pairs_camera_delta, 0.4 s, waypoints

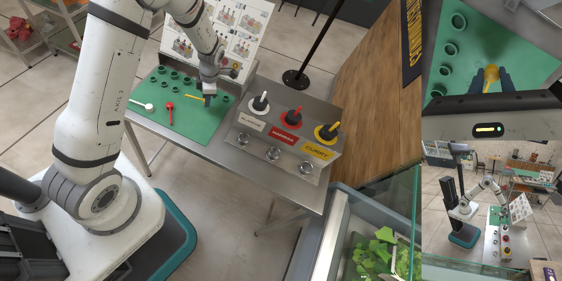R -16 -163 828, -8 52 85, 9 86 -51, 30. Base. Camera 687, 9 -52 -85

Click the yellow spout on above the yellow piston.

position x=+104 y=+23 z=-125 rotation rx=+1.4 ry=-9.8 rz=-15.6 grip=-30 | base forward=+0 left=+0 turn_left=+0.0
